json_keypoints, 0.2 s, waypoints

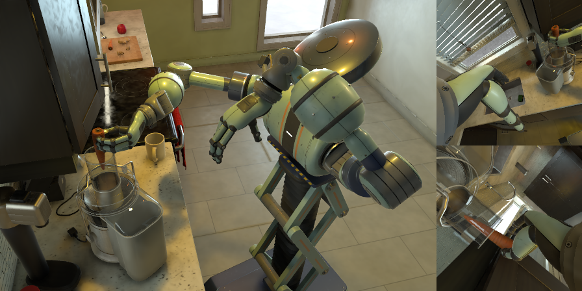R 689 -136 1323, 98 -20 1, 20 97 -14, 24, tips 15 26 124, 22 65 126, 4 65 125, -13 65 122. L 432 179 1448, 0 0 -100, -100 0 0, 96, tips 15 12 123, 21 -106 124, 4 -106 125, -13 -107 122. Camera 793 770 2025, -36 -68 -64, -89 46 1
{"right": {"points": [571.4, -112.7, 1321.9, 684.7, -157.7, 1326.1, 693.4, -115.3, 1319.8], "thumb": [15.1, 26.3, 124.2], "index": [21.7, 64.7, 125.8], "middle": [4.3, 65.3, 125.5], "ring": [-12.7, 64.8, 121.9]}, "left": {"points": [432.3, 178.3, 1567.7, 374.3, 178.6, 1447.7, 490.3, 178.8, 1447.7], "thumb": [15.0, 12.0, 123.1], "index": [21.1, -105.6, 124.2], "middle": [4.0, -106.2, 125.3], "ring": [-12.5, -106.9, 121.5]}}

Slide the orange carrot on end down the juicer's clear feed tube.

{"right": {"points": [571.3, -113.1, 1314.2, 686.1, -151.1, 1317.1, 691.9, -122.3, 1312.7], "thumb": [13.8, 50.4, 116.2], "index": [20.8, 50.3, 121.4], "middle": [4.6, 58.4, 123.1], "ring": [-11.9, 60.4, 121.1]}, "left": {"points": [432.5, 178.5, 1567.7, 374.7, 178.7, 1447.6, 490.7, 178.9, 1447.8]}}
